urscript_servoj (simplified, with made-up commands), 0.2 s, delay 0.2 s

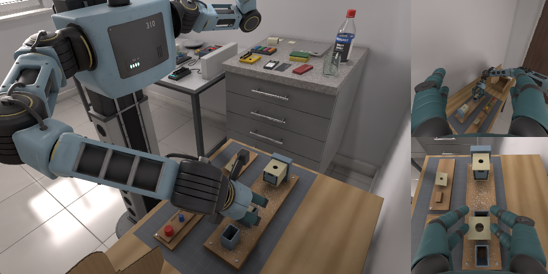R joints 84 44 -98 71 -51 63 -166, 563 -158 83, 0 63 -78, 100 0 0, 34, tips 18 -25 131, 19 25 131, -19 27 131, -19 -27 131. L joints 53 65 7 143 -81 60 -61, 343 116 515, 60 -79 -9, -79 -61 4, 112, tips 19 66 131, 19 -66 131, -19 -66 131, -19 66 131. Torso joints 710. Base. Camera 748 -482 534, -53 61 -59, 79 61 -7
right: servoj([1.4727, 0.7757, -1.7149, 1.2468, -0.8918, 1.0962, -2.9058])
right: rq_move(177)
right: set_thumb([0.018, -0.025, 0.131])
right: set_index([0.019, 0.025, 0.131])
right: set_middle([-0.019, 0.027, 0.131])
right: set_ring([-0.019, -0.027, 0.131])
left: servoj([0.9183, 1.1284, 0.1221, 2.4999, -1.4085, 1.0390, -1.0676])
left: rq_move(0)
left: set_thumb([0.019, 0.066, 0.131])
left: set_index([0.019, -0.066, 0.131])
left: set_middle([-0.019, -0.066, 0.131])
left: set_ring([-0.019, 0.066, 0.131])
set_torso([0.710])
set_base([0.000, 0.000, 0.0000])

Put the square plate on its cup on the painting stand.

right: servoj([1.4679, 0.7674, -1.7126, 1.2248, -0.8938, 1.0993, -2.9156])
right: set_index([0.019, 0.026, 0.132])
right: set_middle([-0.019, 0.018, 0.129])
right: set_ring([-0.019, -0.018, 0.130])
left: servoj([0.9172, 1.1274, 0.1223, 2.4995, -1.4083, 1.0388, -1.0689])
